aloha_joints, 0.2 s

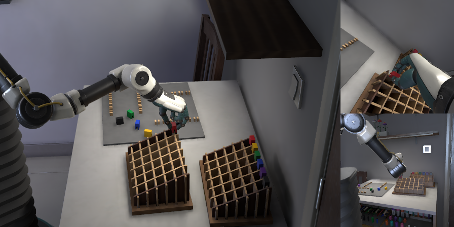R joints 12 38 86 19 -64 30, 498 -522 142, 4 -2 -100, 87 -49 5, 9, tips 15 33 124, 24 57 125, 6 57 125, -10 43 56, -22 42 51. Torso joints 442. Base. Camera -372 -1645 1067, 51 68 -53, 79 -61 -1
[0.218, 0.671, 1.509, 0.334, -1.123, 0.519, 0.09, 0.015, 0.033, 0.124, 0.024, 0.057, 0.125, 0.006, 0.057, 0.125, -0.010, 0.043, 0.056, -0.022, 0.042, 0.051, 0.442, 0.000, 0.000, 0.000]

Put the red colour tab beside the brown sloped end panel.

[0.214, 0.666, 1.501, 0.328, -1.111, 0.518, 0.00, 0.017, 0.049, 0.118, 0.022, 0.049, 0.122, 0.006, 0.051, 0.121, -0.010, 0.044, 0.055, -0.021, 0.042, 0.051, 0.442, 0.000, 0.000, 0.000]
